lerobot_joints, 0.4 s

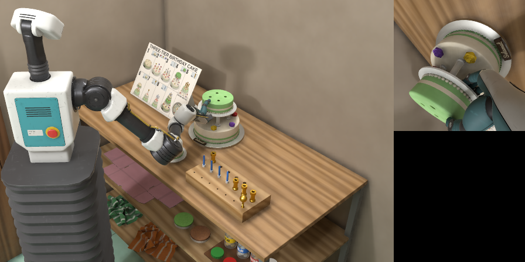R joints -8 44 85 -7 -30 -124, 478 -608 185, 88 -45 14, 9 -14 -99, 54, tips 16 17 124, 21 87 126, 4 85 125, -12 83 121, -28 83 109. Torso joints 446. Base. Camera -1540 -465 1443, 82 -4 -57, -4 -100 0
{"j1.pos": -8.2, "j2.pos": 43.9, "j3.pos": 84.8, "j4.pos": -7.3, "j5.pos": -29.8, "j6.pos": -124.3, "grip.pos": 56, "thumb_x.pos": 15.8, "thumb_y.pos": 16.8, "thumb_z.pos": 124.3, "index_x.pos": 20.7, "index_y.pos": 86.9, "index_z.pos": 126.1, "middle_x.pos": 4.3, "middle_y.pos": 84.7, "middle_z.pos": 124.9, "ring_x.pos": -12.4, "ring_y.pos": 82.8, "ring_z.pos": 121.3, "little_x.pos": -28.0, "little_y.pos": 83.1, "little_z.pos": 109.5, "t1.pos": 446.4, "forward.pos": 0.0, "left.pos": 0.0, "turn_left.pos": 0.0}

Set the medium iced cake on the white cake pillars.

{"j1.pos": -10.4, "j2.pos": 44.6, "j3.pos": 86.1, "j4.pos": -9.9, "j5.pos": -29.7, "j6.pos": -120.5, "grip.pos": 86, "thumb_x.pos": 14.8, "thumb_y.pos": 2.1, "thumb_z.pos": 124.5, "index_x.pos": 20.9, "index_y.pos": 100.5, "index_z.pos": 125.0, "middle_x.pos": 4.3, "middle_y.pos": 96.3, "middle_z.pos": 124.8, "ring_x.pos": -12.6, "ring_y.pos": 95.5, "ring_z.pos": 121.4, "little_x.pos": -28.0, "little_y.pos": 93.1, "little_z.pos": 107.5, "t1.pos": 446.4, "forward.pos": 0.2, "left.pos": 0.1, "turn_left.pos": 0.0}
